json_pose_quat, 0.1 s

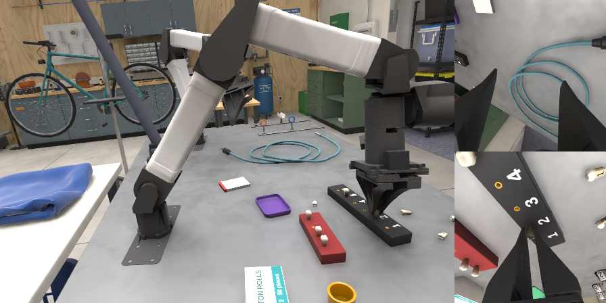R 482 -326 40, -1 -24 -97, 100 -5 0, 10. L 219 78 135, 27 -42 -87, -6 89 -45, 75. Camera 257 -786 326, -7 94 -32, 100 4 -9
{"right": {"position": [0.482, -0.326, 0.040], "rotation": [0.084, 0.719, 0.685, -0.087], "gripper": 0.010}, "left": {"position": [0.219, 0.078, 0.135], "rotation": [0.128, -0.059, 0.964, -0.224], "gripper": 0.075}}

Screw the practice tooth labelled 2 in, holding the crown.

{"right": {"position": [0.484, -0.326, 0.040], "rotation": [0.073, 0.817, 0.564, -0.097], "gripper": 0.026}}
